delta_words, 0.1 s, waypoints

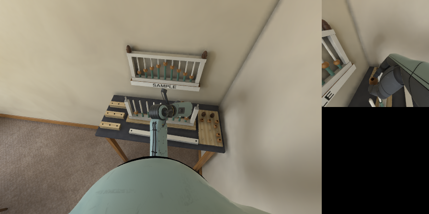R 136 640 513, 10 69 72, 99 0 -14, 13, tips 20 33 149, 20 78 151, 8 52 81, -13 49 73. Base. Head -9 53. Camera 1687, 0 79 61, 100 0 0

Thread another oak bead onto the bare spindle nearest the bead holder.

R right 1 down 25 close 13t500504499i500495499m500500500r500500500 B500500500 E500500
